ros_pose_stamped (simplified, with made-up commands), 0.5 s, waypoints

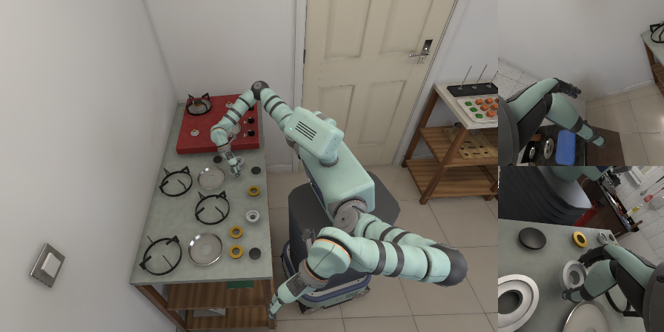R 395 -329 51, 0 0 -100, -21 98 0, 50, tips 13 7 105, 21 69 106, 5 69 105. L 400 427 385, 0 0 -100, -97 -25 0, 81, tips 13 10 103, 18 -89 104, 3 -90 105. Base. Camera 489 643 1118, -12 -67 -73, -96 27 -9
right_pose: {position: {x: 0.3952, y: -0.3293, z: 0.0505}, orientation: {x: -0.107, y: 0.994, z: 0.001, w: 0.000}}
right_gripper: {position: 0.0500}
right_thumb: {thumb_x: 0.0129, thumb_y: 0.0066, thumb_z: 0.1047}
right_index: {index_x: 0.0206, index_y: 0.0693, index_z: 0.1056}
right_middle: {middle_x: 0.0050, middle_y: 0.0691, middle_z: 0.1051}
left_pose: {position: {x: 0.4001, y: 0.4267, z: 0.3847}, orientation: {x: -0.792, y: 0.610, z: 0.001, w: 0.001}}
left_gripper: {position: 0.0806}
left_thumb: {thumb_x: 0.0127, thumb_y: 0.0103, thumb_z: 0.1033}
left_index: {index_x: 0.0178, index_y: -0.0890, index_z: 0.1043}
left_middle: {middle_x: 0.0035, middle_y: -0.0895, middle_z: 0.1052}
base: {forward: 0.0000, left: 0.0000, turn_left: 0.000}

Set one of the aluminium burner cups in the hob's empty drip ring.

right_pose: {position: {x: 0.3870, y: -0.4096, z: 0.0952}, orientation: {x: 0.041, y: 0.999, z: 0.001, w: 0.001}}
right_gripper: {position: 0.0356}
right_thumb: {thumb_x: 0.0149, thumb_y: 0.0327, thumb_z: 0.1006}
right_index: {index_x: 0.0192, index_y: 0.0560, index_z: 0.1042}
right_middle: {middle_x: 0.0052, middle_y: 0.0567, middle_z: 0.1028}
left_pose: {position: {x: 0.3996, y: 0.4264, z: 0.3850}, orientation: {x: -0.792, y: 0.610, z: 0.000, w: 0.001}}
base: {forward: 0.0000, left: -0.0001, turn_left: 0.000}
